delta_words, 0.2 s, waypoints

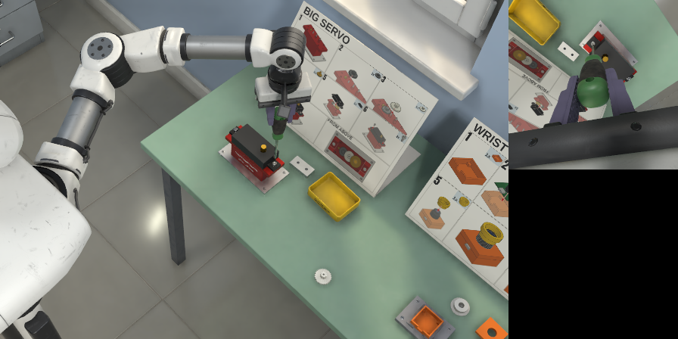R 118 1231 931, 1 100 1, -98 1 -19, 31. Camera 1494, 4 84 54, 100 -5 0

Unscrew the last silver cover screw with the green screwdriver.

R right 1 cw 30 close 10
